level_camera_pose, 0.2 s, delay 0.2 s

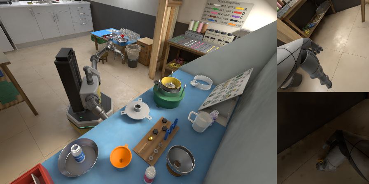R 282 1422 476, 78 62 -13, -16 0 -99, 35, tips 13 16 134, 16 88 135, 7 47 80, -11 44 71. L -224 867 1736, 0 100 0, -99 0 -17, 104, tips 9 10 133, 25 -112 135, 7 -113 135, -11 -113 131. Base. Camera 1464, 4 65 76, 100 -7 0
R571855369578562487484500401035t500500500i500500500m500500500r500500500 L444717684500600500401500483104t500500500i500500500m500500500r500500500 B500500500

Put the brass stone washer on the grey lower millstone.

R572857370578562488485499401017t502512500i500486500
